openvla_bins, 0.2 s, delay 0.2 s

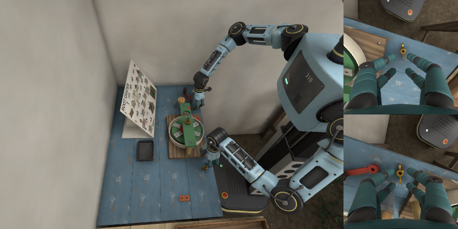R 162 -68 1231, -2 61 79, 39 73 -56, 24, tips 18 -20 131, 19 20 131, -19 20 131, -19 -20 131. L 183 229 944, -3 61 79, 35 75 -56, 22, tips 19 20 131, 19 -18 131, -19 -18 131, -19 18 131. Base. Camera 959, 2 -61 -79

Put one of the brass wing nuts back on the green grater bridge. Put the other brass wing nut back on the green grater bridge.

128 128 128 128 128 128 54 128 128 128 128 128 128 128 128 128 128 128 128 128 131 131 128 128 127 54 128 128 128 128 128 128 128 128 128 128 128 128 128 128 128
